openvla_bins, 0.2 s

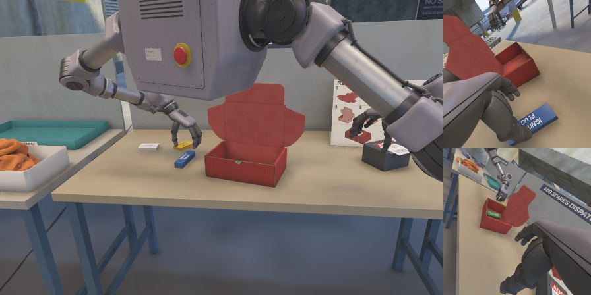R 425 -19 910, -11 84 54, -59 -49 64, 83, tips 15 -2 125, 25 96 125, 5 96 125, -15 96 122, -38 93 107. L -144 -14 1255, 3 95 31, -95 -7 31, 66, tips 15 -7 125, 24 -87 126, 5 -87 126, -14 -87 122, -37 -88 109. Base. Camera 520, -4 -93 -37

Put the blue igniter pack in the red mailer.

128 128 128 128 128 128 221 128 128 128 128 128 128 128 128 128 128 128 128 128 128 128 124 129 131 129 128 129 174 128 128 128 128 128 128 128 128 128 128 128 128 128 128 128 128 128 128
